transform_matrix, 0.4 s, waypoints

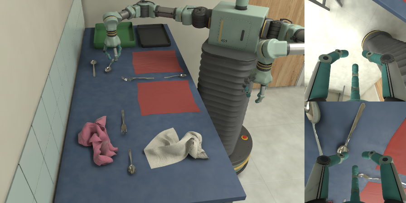R 345 -646 81, 0 0 -100, -34 94 1, 39, tips 0 -28 146, 24 14 146, -24 14 146. L 452 212 146, 0 0 -100, 0 -100 0, 40, tips 0 28 146, 24 -14 147, -24 -14 147. Base. Camera 1554 257 874, -70 -37 -61, -47 88 0
right matrix: -0.942 -0.336 -0.003 0.345 -0.336 0.942 0.004 -0.646 0.002 0.005 -1.000 0.081; gripper: 0.039; thumb: 0.000 -0.028 0.146; index: 0.024 0.014 0.146; middle: -0.024 0.014 0.146
left matrix: 1.000 0.000 -0.002 0.452 0.000 -1.000 0.001 0.212 -0.002 -0.001 -1.000 0.146; gripper: 0.040; thumb: 0.000 0.028 0.146; index: 0.024 -0.014 0.147; middle: -0.024 -0.014 0.147
base: 0.000 0.000 0.000

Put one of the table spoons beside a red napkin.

right matrix: -0.916 -0.401 -0.002 0.331 -0.401 0.916 0.001 -0.689 0.001 0.002 -1.000 0.065; gripper: 0.040; index: 0.025 0.014 0.146
left matrix: 1.000 0.000 -0.001 0.451 0.000 -1.000 0.001 0.252 -0.001 -0.001 -1.000 0.150; gripper: 0.041; thumb: 0.000 0.029 0.147
